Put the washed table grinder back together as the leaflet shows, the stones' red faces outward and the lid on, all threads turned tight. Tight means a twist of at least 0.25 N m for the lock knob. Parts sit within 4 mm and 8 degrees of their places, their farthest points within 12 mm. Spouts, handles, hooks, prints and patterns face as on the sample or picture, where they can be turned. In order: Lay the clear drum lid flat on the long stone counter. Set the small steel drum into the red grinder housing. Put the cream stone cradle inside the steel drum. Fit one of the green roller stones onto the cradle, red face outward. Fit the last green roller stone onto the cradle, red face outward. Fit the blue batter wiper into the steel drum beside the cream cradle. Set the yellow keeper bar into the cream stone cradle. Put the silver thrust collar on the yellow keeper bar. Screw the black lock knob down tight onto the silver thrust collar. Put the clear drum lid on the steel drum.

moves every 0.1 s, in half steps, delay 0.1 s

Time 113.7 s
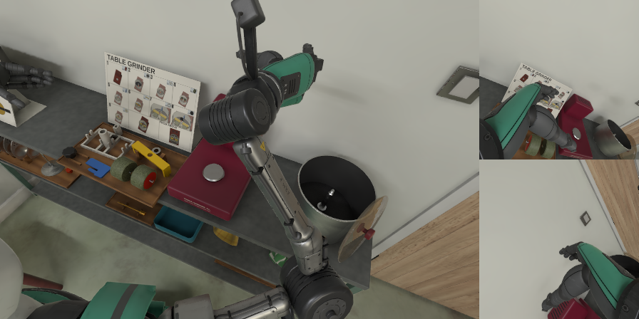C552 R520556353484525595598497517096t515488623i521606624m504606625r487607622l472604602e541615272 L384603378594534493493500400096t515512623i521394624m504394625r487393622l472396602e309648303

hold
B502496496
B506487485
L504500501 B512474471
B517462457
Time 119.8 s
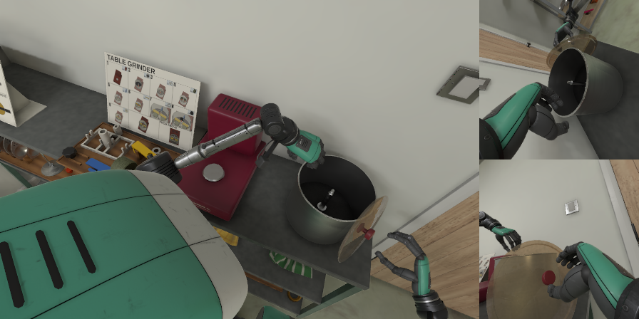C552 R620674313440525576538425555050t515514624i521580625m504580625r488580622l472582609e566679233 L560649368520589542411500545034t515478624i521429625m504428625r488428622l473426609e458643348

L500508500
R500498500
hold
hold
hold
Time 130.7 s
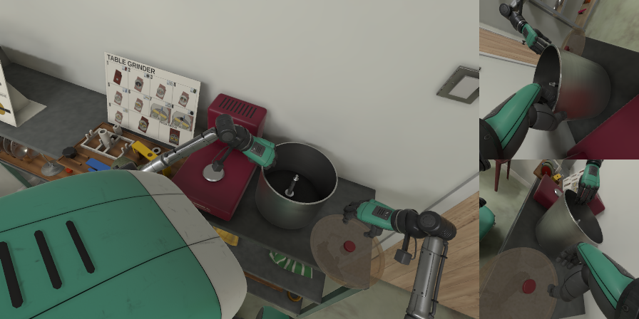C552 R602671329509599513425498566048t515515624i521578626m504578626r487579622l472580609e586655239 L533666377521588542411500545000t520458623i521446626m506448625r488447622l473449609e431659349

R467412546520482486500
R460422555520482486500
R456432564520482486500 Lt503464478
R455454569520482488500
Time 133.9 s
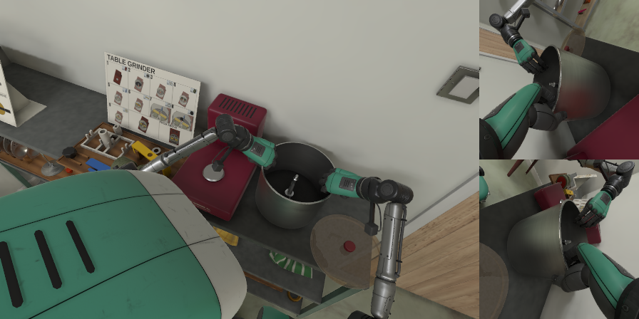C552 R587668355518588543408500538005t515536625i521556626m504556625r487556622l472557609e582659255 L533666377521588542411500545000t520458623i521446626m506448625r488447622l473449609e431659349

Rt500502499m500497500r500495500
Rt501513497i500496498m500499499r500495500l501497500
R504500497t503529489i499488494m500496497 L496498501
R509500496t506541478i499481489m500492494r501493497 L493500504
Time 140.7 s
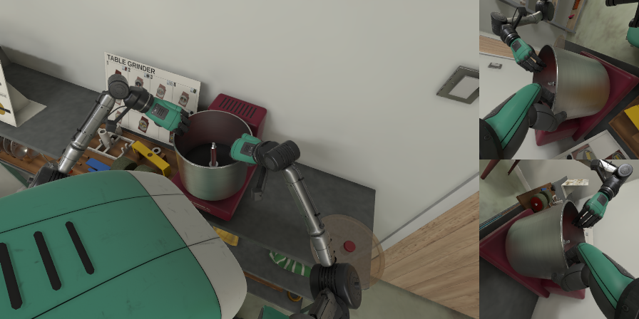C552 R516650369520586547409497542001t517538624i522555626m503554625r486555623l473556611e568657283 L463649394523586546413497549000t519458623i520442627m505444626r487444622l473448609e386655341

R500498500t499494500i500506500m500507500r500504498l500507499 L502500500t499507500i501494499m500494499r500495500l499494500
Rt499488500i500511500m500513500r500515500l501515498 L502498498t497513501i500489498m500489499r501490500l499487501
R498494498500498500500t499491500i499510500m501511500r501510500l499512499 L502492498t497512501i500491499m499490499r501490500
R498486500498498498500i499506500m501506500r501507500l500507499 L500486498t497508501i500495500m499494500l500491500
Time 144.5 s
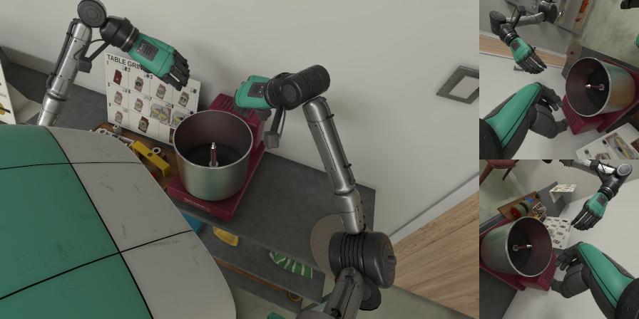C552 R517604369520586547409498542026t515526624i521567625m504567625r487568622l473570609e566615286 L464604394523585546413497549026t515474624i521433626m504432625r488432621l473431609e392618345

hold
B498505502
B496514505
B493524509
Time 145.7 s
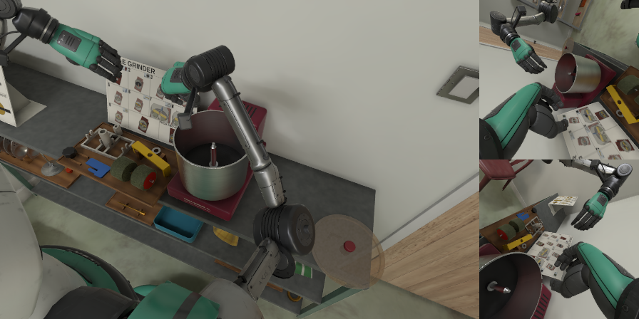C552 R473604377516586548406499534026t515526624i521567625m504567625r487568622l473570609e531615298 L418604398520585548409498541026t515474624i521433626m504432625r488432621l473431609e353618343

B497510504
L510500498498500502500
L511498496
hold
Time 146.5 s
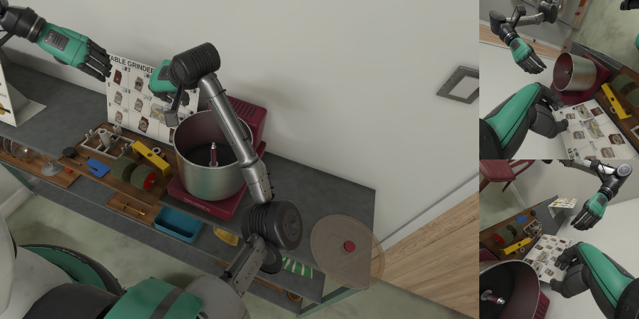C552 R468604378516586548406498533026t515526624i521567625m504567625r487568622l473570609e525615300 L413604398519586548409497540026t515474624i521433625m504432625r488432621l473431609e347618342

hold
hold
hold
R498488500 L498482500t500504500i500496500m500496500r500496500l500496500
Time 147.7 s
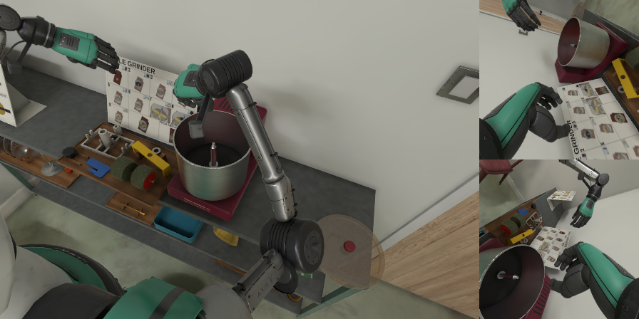C552 R486601369520585548409499541026t515526624i521567625m504567625r487568622l473570609e534616291 L408614419511580559401501516046t515484624i521423626m504423625r488422621l473420609e346621341

R574520464500512498500 L469588559501472494500
R574520464500512498500 L463592549494474493500
R574522464500510498500 L459594539490474492500
R574522464502510498500 L457594527482474492500
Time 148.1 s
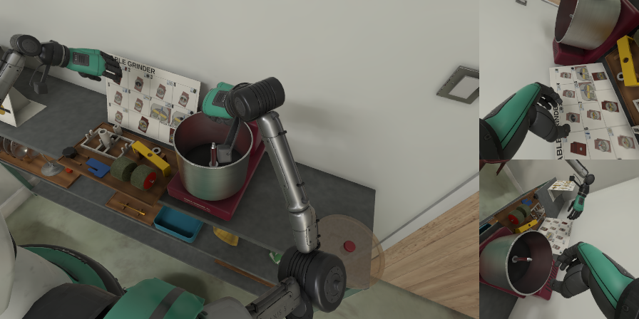C552 R502606361526584547413499549026t515526624i521567625m504567625r487568622l473570609e542620278 L401632431503581559400506497046t515484624i521423626m504423625r488422621l473420609e345628337

R576520464502512498500 L456592515476474493500
R576520462502512498500 L460584502474476493500
R574520464500510498500 L464578493470478494500
R574520464500510498500 L466568485468480494500
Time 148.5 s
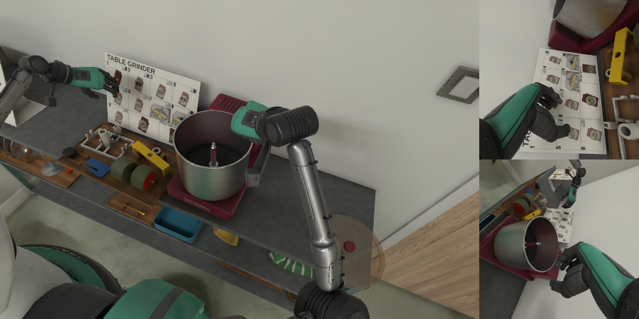C552 R519611353530583546417499556026t515526624i521567625m504567625r487568622l473570609e548622263 L392652433498590544403509477046t515484624i521423626m504423625r488422621l473420609e345632334

R576520464502512498500 L469562480466482495500
R574522464502512498500 L471560477466482495500
R572522465502510498500e503502434 L472558473466482495500
R569520467500510498500 L474556473468484494500
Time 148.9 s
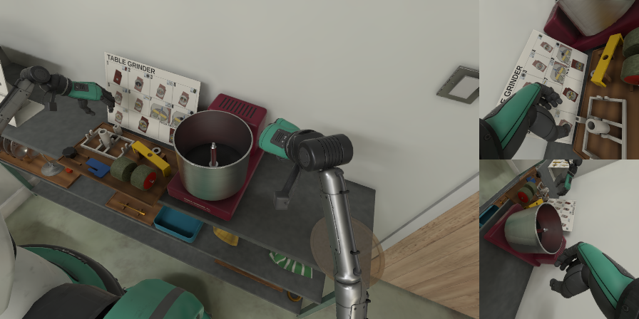C552 R535615346535582544422500562026t515526624i521567625m504567625r487568622l473570609e551622247 L385666428498598520408506462046t515484624i521423626m504423625r488422621l473420609e344633332

R561516471500510498500 L475552477471486496500
R545512478 L482546483477490497500
R530508486500504500500 L490538492487494499500
R515504493 L497522496
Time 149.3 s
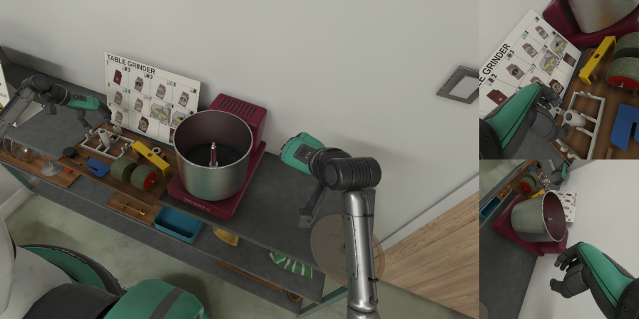C552 R547619340538582543425500566026t515526624i521567625m504567625r487568622l473570609e551623237 L381677423500600501412501453046t515484624i521423626m504423625r488422621l473420609e345635332

hold
L500498500500500500500
hold
hold
hold
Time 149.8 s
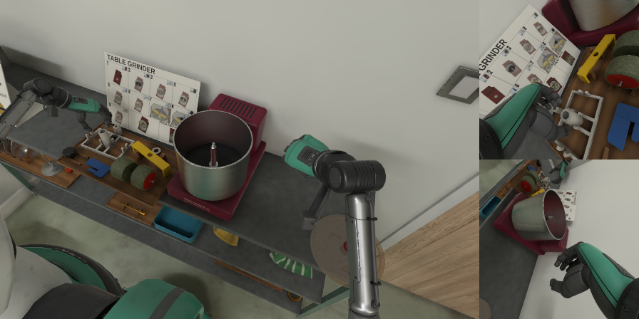C552 R548619340538582543426500567026t515526624i521567625m504567625r487568622l473570609e550623236 L381678422500600500412500453046t515484624i521423626m504423625r488422621l473420609e345635332

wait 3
L502512502
L505524503
L505536503
L505540503
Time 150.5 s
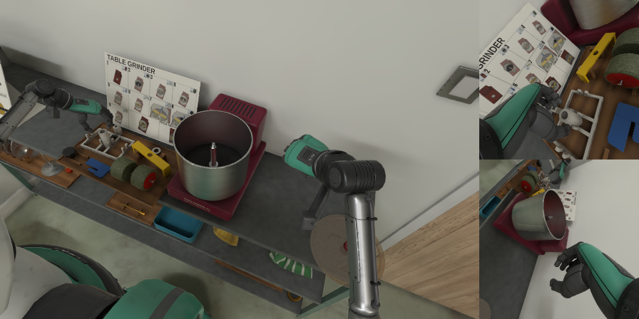C552 R548619340538582543426500567026t515526624i521567625m504567625r487568622l473570609e550623236 L381681423500600500412500453046t515484624i521423626m504423625r488422621l473420609e346636332

L502538502
L500528500500500502500
L500516500
hold
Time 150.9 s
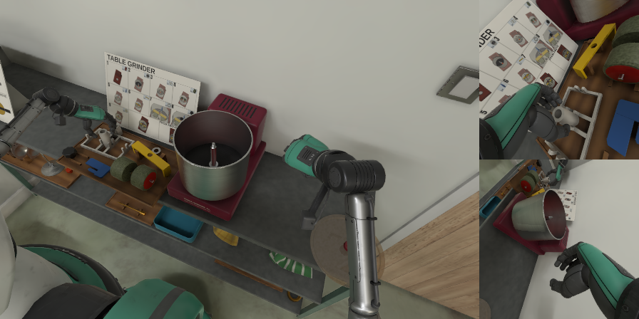C552 R548619340538582543426500567026t515526624i521567625m504567625r487568622l473570609e550623236 L381689423500600500412500453046t515484624i521423626m504423625r488422621l473420609e349637332

hold
hold
Lt500494500i500506500m500506500r500505500l500504500
Lt500489500i500511500m500511500r500511500l500510500
Lt500488500i500512500m500512500r500512500l500511500
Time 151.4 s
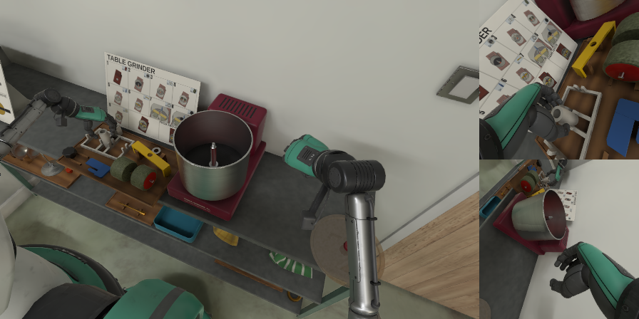C552 R548619340538582543426500567026t515526624i521567625m504567625r487568622l473570609e550623236 L382689423499600500412499453040t515481624i521426626m504426625r488425622l473423609e349637332

Lt500489500i500513500m500512500r500512500l500511500
Lt500501500i500503500m500501500r500506500
Lt500494498i500502498m500500498
Lt501487496i500504498m500501498
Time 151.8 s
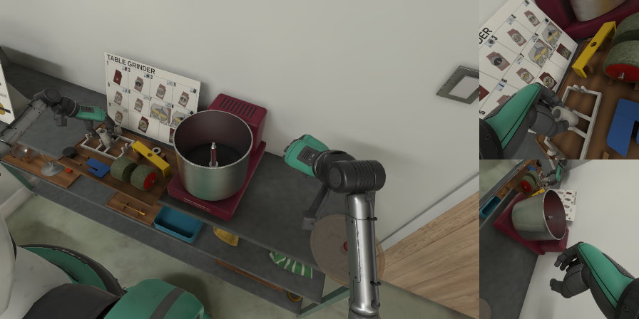C552 R548619340538582543426500567026t515526624i521567625m504567625r487568622l473570609e550623236 L382689423499600500412499453027t515476625i521435626m504434626r488438622l473435610e349637332

Lt501486496
L500490500t501492498i500505499
L500472498t501491498i499507498m500505499r500502500l500502500
L500444500i499508498
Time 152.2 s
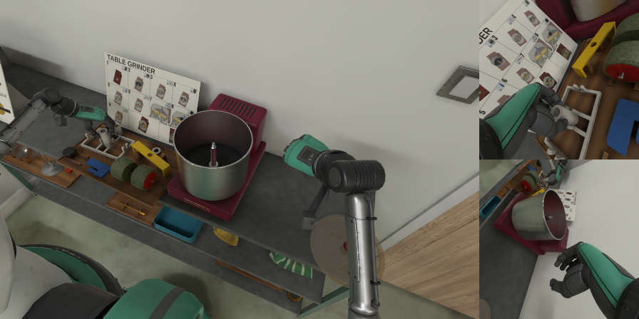C552 R548619340538582542426500567026t515526624i521567625m504567625r487568622l473570609e550623236 L381688423499600500412499453025t515473624i521433626m504432626r488438622l473436610e349637332

L500414500t500491498m500506498
L504394499t500489497i500508498
L509390496502500498500t500487497i500508498
L522392496505500497500t501485496i500509497m501506498
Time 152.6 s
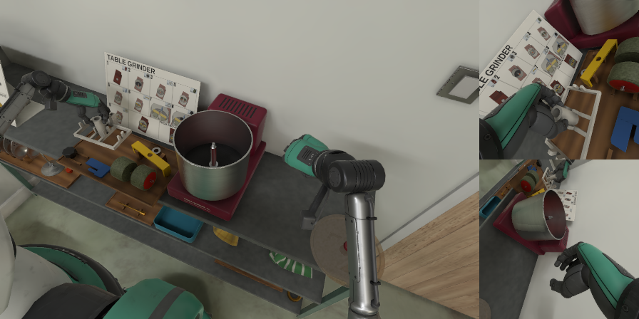C552 R548619340538582543426500567026t515526624i521567625m504567625r487568622l473570609e550623236 L382670423499600500412500453025t515473624i521434625m504433625r488439622l473438609e346634333

L538396494507500496500
L553404491511500496500
L567414488515502493500i499508498m500506498
L579424488518502490500
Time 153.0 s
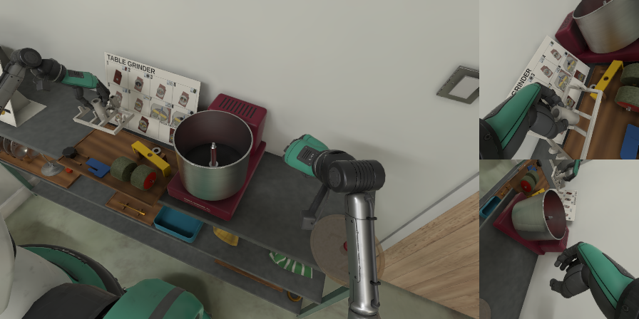C552 R548619340538582542426500567026t515526624i521567625m504567625r487568622l473570609e550623236 L391649422502600508412506453024t515473624i522435625m504433625r488439622l473438609e344630335

L587434488520500490500
L591442485522500489500
L593444485522502489500
L595444486522502489500
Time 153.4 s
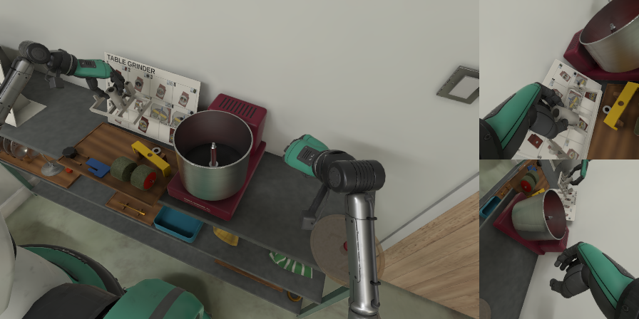C552 R548619340538582542426500567026t515526624i521567625m504567625r487568622l473570609e550623236 L410635420509597523413519455024t515473624i521434625m504433626r488439622l473438609e348631336

L595444486522500489500
L595448484522500489500
L594450482520502490500
L598456480516502490500
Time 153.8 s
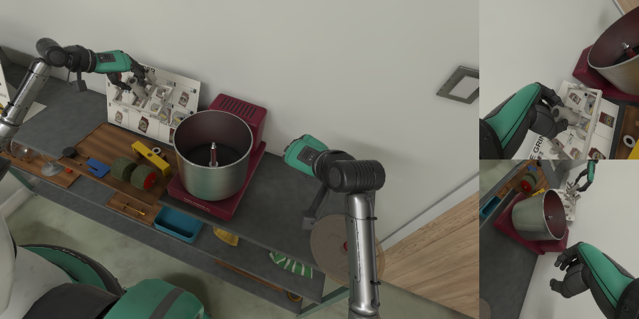C552 R548619340538582542426500567026t515526624i521567625m504567625r487568622l473570609e550623236 L433623417517590539414533461024t515473624i521434625m504433626r488439622l473438609e357633339

L601466473512502489500
L601480467506502489500
L600490459500504490500
L596494451496504491500
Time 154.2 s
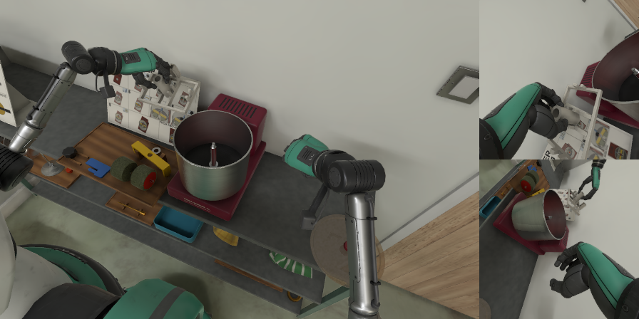C552 R548619340538582542426500567026t515526624i521567625m504567625r487568622l473570609e550623236 L452618412524587543416541464024t515473624i521434625m504433626r488439622l473438609e366634341

L593496444494504493500
L589498435492504493500
L583496428492504493500
L581496426491504494500
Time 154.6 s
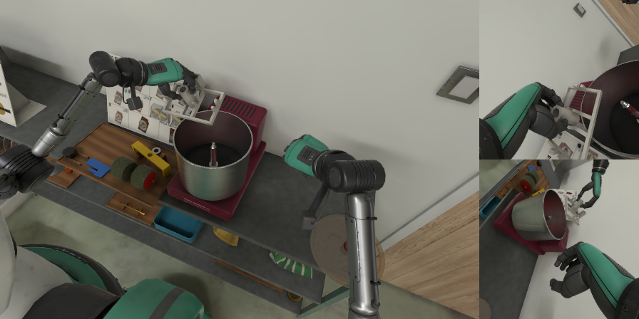C552 R548619340538582542426500567026t515526624i521567625m504567625r487568622l473570609e550623236 L472617399529588538417543464024t515473624i521434625m504433626r488439622l473438609e378636342

L579498426489504496500
L570502434484502503500e552486504
L555506452479502515500e539458522
L536510474474502524500e526434536
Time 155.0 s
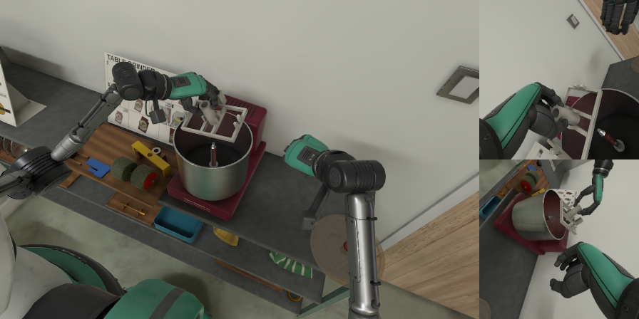C552 R548619340538582542426500567026t515526624i521567625m504567625r487568622l473570609e550623236 L488618384529591529417539461024t515473624i521434625m504433626r488439622l473438609e389636341

L516514490473502526500e516426538
L504514501473500526500e518434527
L501514506475500528500e530448514
L503510504480500523500
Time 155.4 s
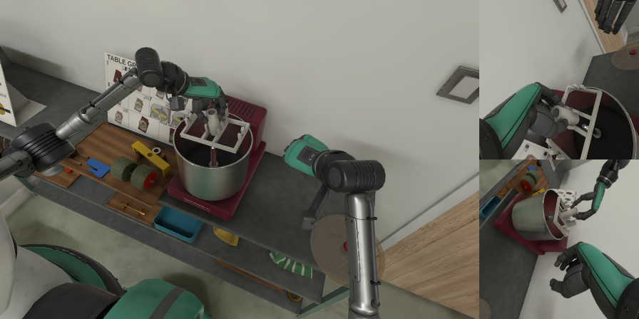C552 R548619340538582542426500567026t515526624i521567625m504567625r487568622l473570609e550623236 L491621382511599510411514456024t515473624i521434625m504433626r488440622l473438609e394622348

L504506501485500515500t500486497
L502504500492500510500
hold
hold
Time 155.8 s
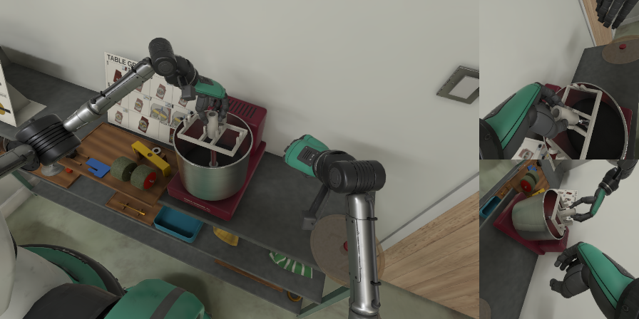C552 R548619340538582542426500567026t515526624i521567625m504567625r487568622l473570609e550623236 L491623382500600500410500456024t515473624i521434625m504433626r488440622l473438609e400616349

hold
hold
L502512500502500502500
L504526501505500503500
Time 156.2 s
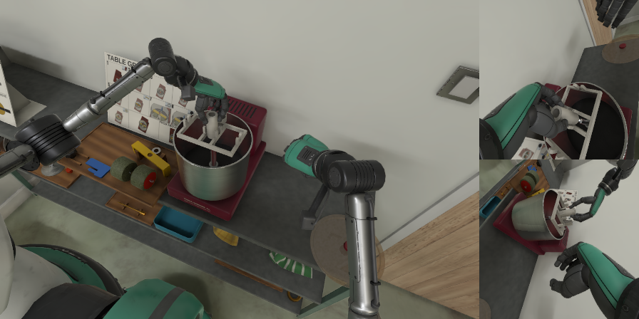C552 R548619340538582543426500567026t515526624i521567625m504567625r487568622l473570609e550623236 L491623382500600501410500456024t515473624i521434625m504433626r488440622l473438609e400616349

L505532503507500503500
L503530504507498503500
L500530502
L500528500502500500500
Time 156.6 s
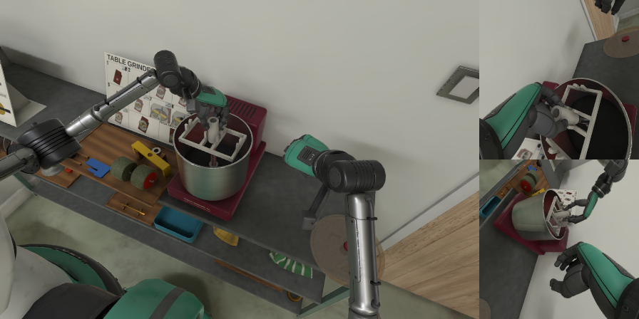C552 R548619340538582543426500567026t515526624i521567625m504567625r487568622l473570609e550623236 L492630383497600505411500455024t515473624i521434625m504433626r488440622l473438609e399618348

L500528498
L500526498
L500526500
L500528500
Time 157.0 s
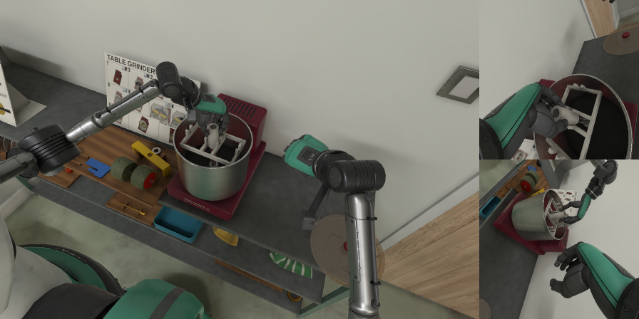C552 R548619340538582543426500567026t515526624i521567625m504567625r487568622l473570609e550623236 L492636382497600505411500455024t515473624i521434625m504433626r488440622l473438609e398622347

L500540500
L500550500
L500556500
L500558500
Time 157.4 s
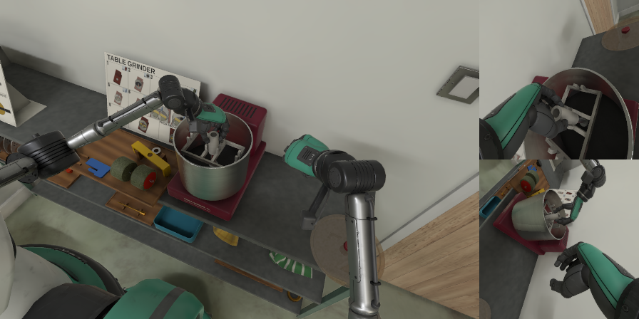C552 R548619340538582543426500567026t515526624i521567625m504567625r487568622l473570609e550623236 L492645383497600505410500455024t515473624i521434625m504433626r488440622l473438609e396626346

L500558500
L498554500
L498540500
L500524500
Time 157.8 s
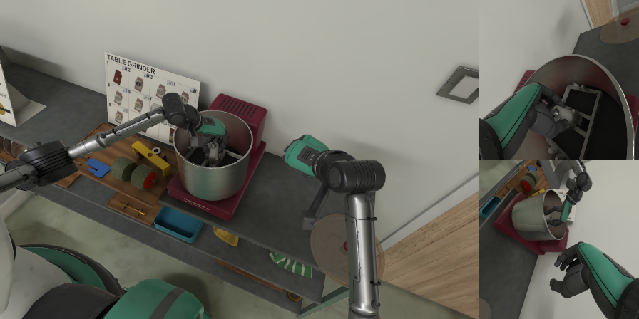C552 R548619340538582543426500567026t515526624i521567625m504567625r487568622l473570609e550623236 L492658383498600505411500455024t515473624i521435625m504433626r488440622l473438609e394632343

L500516500
L500512500
L500506500
Lt502486496i499508498m501507497
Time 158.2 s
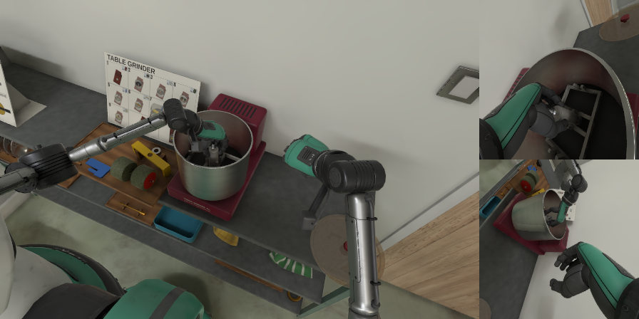C552 R548619340538582543426500567026t515526624i521567625m504567625r487568622l473570609e550623236 L492661383498600505410500455024t515473624i521435625m504433625r488440622l473438609e394633342

hold
hold
hold
Lt501489497i499506498m500505498
L500498498t500496499i500502499m500502499
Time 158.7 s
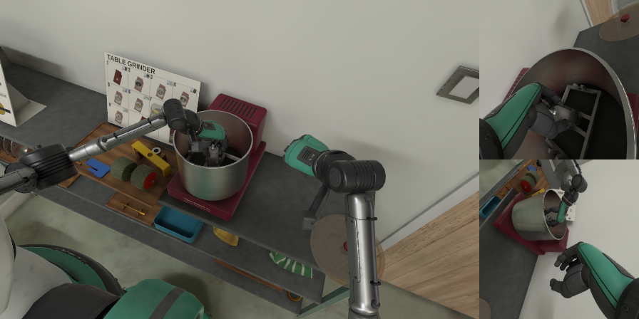C552 R548619340538582543426500567026t515526624i521567625m504567625r487568622l473570609e550623236 L492661383498600505410500455024t515473624i521435625m504433625r488440622l473438609e394633342

Lt500501500i500499500m500499500r500499500l500499500
L500494500t500501500i500499500m500499500r500498500l500498500
L500482500504500497500t500502500i500498500m500498500r500497500l500497500
L498464498509500492500t500502500i500498500m500498500r500497500l500497500
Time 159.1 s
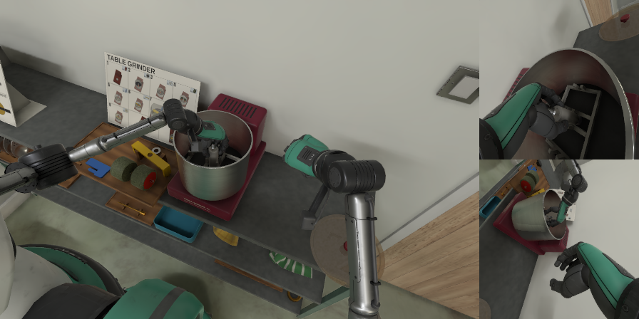C552 R548619340538582543426500567026t515526624i521567625m504567625r487568622l473570609e550623236 L492661382497600505410500455028t515475624i521433625m504432625r488439622l473437610e394633342

L495438497515500485500t500505500i500494500m500495500r500493500l500493500
L495414497520500477500t500510500i500489500m500490500r500485500l500487500e468494511
L489400498521498475500t500514500i500485500m500485500r500480500l499480500
L480402502521496475500t500516500i500483500m500483500r500484501l500480499
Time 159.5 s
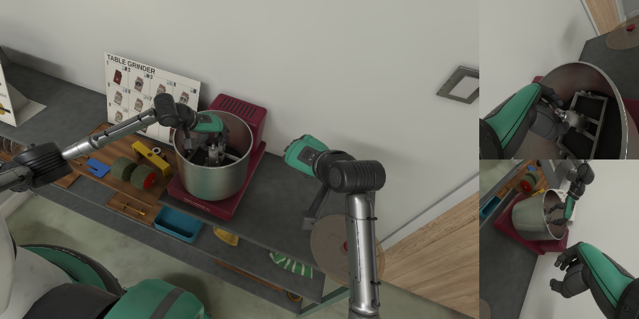C552 R548619340538582543426500567026t515526624i521567625m504567625r487568622l473570609e550623236 L492648382508598515411514456039t515481624i521427625m504426625r488430622l472428610e390632344

L454424516520492477500t500517500i500483500m500483500r500482500l500483496
L426450528517488482500t500518500i500483500m500483500r500481500l501486495
L407478534510484490500t500515499i500487500m500486500l500489495
L399496533505482495500r500490499l500492496
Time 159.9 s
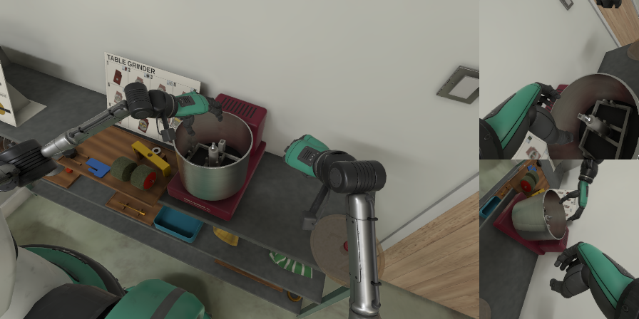C552 R548619340538582543426500567026t515526624i521567625m504567625r487568622l473570609e550623236 L483632386522593530418535455083t515502625i521404626m504404626r488405622l472404607e378633344

L397504527504482497500i500497499
L397504517502484498500
L398514509496484501500
L401528504493482504500i500497499
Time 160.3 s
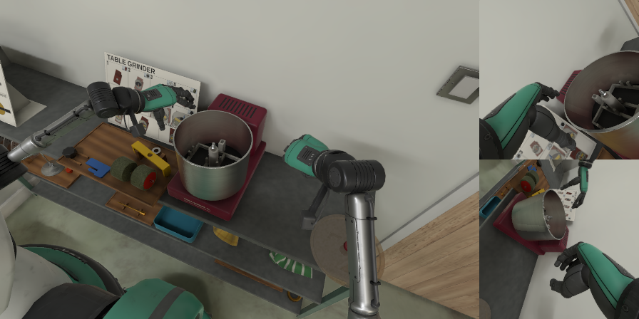C552 R548619340538582543426500567026t515526624i521567625m504567625r487568622l473570609e550623236 L462631392522591536425539446096t515510624i521399626m504396626r487396621l472397603e360635339

L410546500487480505500e428494466
L422562496483482506500
L429574492479482506500
L432578490479482508500
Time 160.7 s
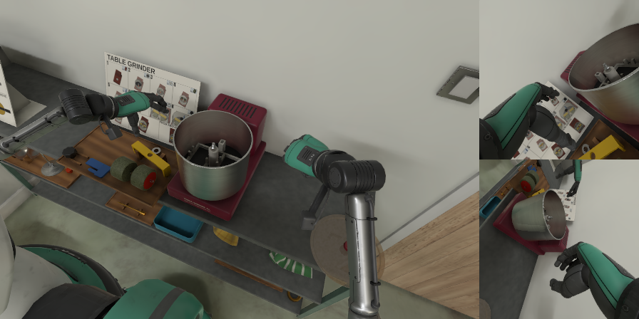C552 R548619340538582543426500567026t515526624i521567625m504567625r487568622l473570609e550623236 L442640392515594531432533434096t515510624i521398625m504396626r487395621l472396603e344634332

L432580490479484508500
L433580491479484506500
L433580491477482507500
L433578491477482509500
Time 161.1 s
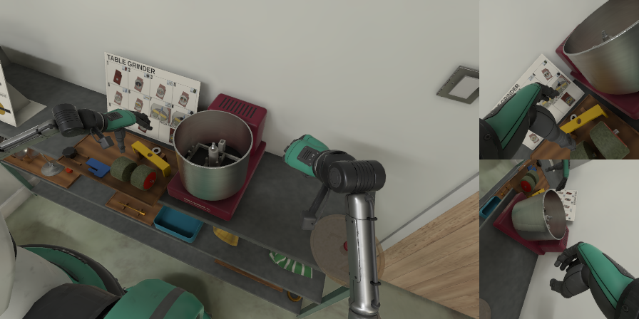C552 R548619340538582543426500567026t515526624i521567625m504567625r487568622l473570609e550623236 L427658389507598518440518422096t515510624i521398625m504396626r487395621l472396603e335633324

L435576493479484508500
L442572494483486506500
L460558494489490504500
L479540496493494504500
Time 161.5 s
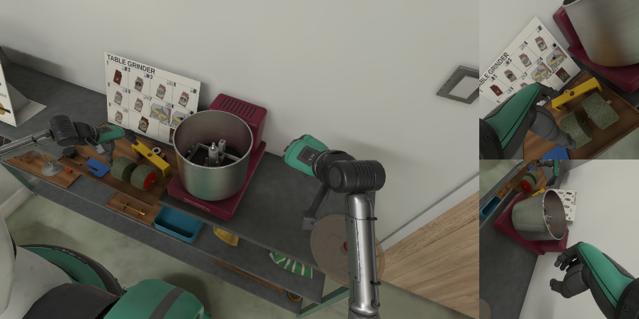C552 R548619340538582543426500567026t515526624i521567625m504567625r487568622l473570609e550623236 L413674387501600503450503414096t515510624i521398625m504396626r487395621l472396603e328631319

L494522499
L500506500
hold
hold
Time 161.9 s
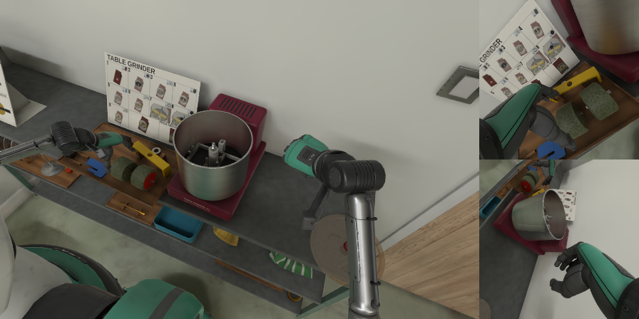C552 R548619340538582543426500567026t515526624i521567625m504567625r487568622l473570609e550623236 L410680386499600500452499412096t515510624i521398625m504396626r487395621l472396603e328631318

L500512500
L500524500
L500536500502500498500
L500542502
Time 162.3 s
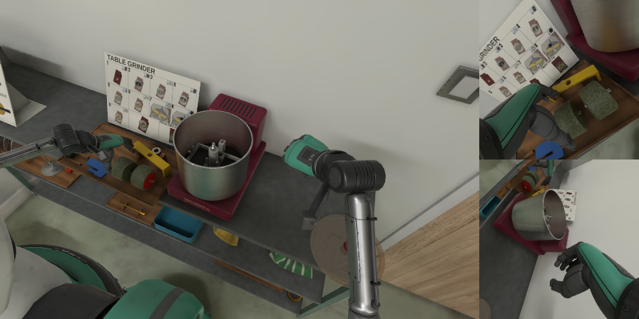C552 R548619340538582543426500567026t515526624i521567625m504567625r487568622l473570609e550623236 L410683386500600500452500412096t515510624i521398625m504396626r487395621l472396603e328632317

L500546500
L500542500
L500536500
L500528500
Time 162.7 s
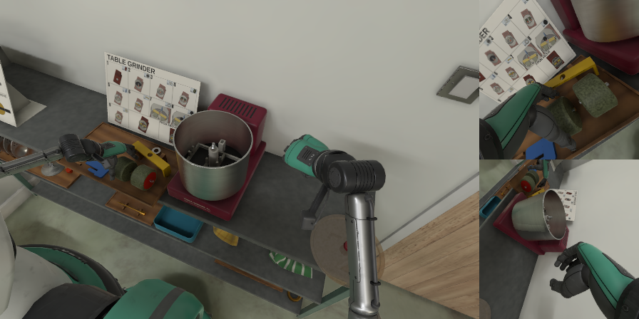C552 R548619340538582543426500567026t515526624i521567625m504567625r487568622l473570609e550623236 L411692386500600500452500412096t515510624i521398625m504396626r487395621l472396603e330635315

hold
L500504500
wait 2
Lt500495501i500501500m500502500r500503500l500501501
Lt500489501i500506500m500508500r500509500l500505503
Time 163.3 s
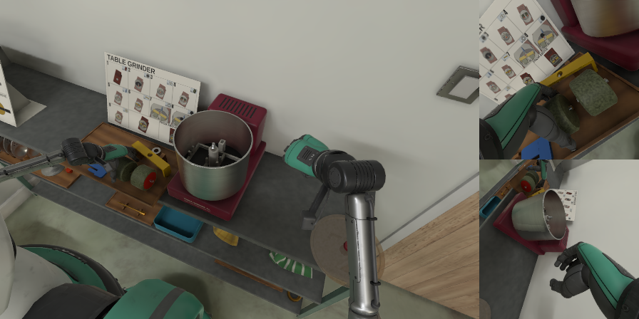C552 R548619340538582543426500567026t515526624i521567625m504567625r487568622l473570609e550623236 L410695386500600500452501412096t515510624i521398625m504396626r487395621l472396603e330637315

Lt500486501i500509500m500511500r500512500l500508504
Lt500489500m500511500r500512500l500508504
Lt500501500i500499500m500501500r500503500
Lt500484501i500505501m500501500r500502500
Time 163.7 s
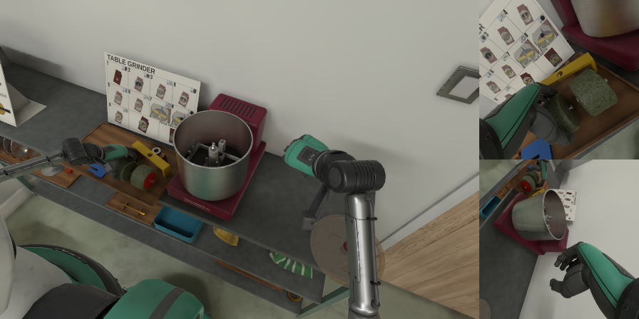C552 R548619340538582543426500567026t515526624i521567625m504567625r487568622l473570609e550623236 L410695386500600500452501412080t515501624i521406626m504405626r487406621l472404606e330637315

Lt501465499i500514502m500505500r500503500
Lt502453494i500522501m500511499r500507501
L500496500t502456494r501509501
L500480500t501456493i500525500m500513499l500501500
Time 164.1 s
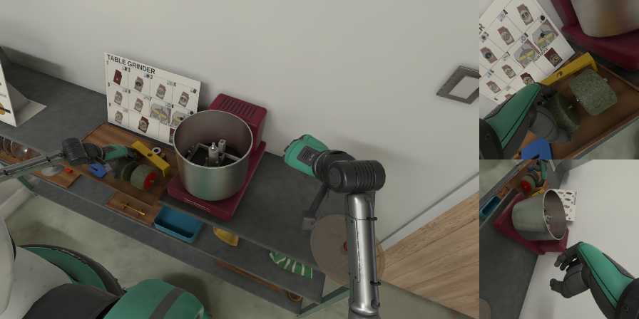C552 R548619340538582543426500567026t515526624i521567625m504567625r487568622l473570609e550623236 L410695386500600500452501412077t516497625i521405626m504405626r487405621l472406607e330637315

L502456502r501508500e492480512
L514422507505500497500
L526396509509498494500
L544390515514498491500
